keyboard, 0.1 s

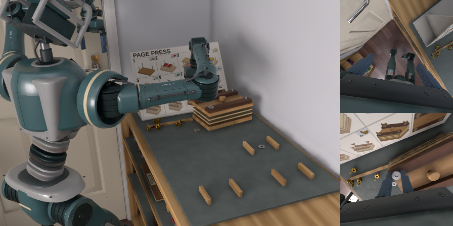R 96 583 1403, 0 100 0, 98 0 18, 23. L -340 398 1511, 0 100 0, 84 0 -54, 110. Base. Camera 708, -2 43 90, 100 4 0

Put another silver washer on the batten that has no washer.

R> f2 x6
